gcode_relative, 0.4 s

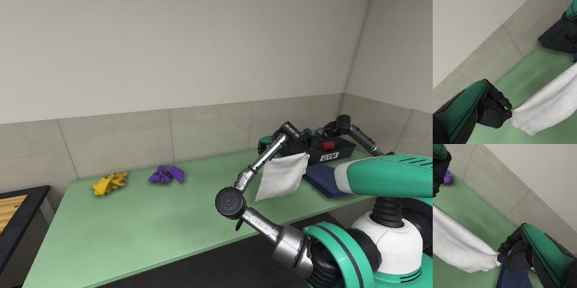R 536 -108 308, 14 1 -99, 99 8 14, 0, tips 16 34 125, 22 49 125, 8 50 125, -13 47 122, -28 49 110. L 536 105 312, 15 -1 -99, -99 6 -15, 0, tips 15 -35 125, 22 -50 125, 2 -48 126, -13 -46 121, -28 -49 110. Base. Camera -138 605 774, 84 -30 -45, -34 -94 1

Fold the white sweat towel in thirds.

T1 G91 G1 X-39.8 Y-0.2 Z-30.9 A-0.2 B2.3 C0.3 S0.0
T2 G91 G1 X-39.8 Y-0.3 Z-31.8 A0.1 B2.1 C0.1 S0.0
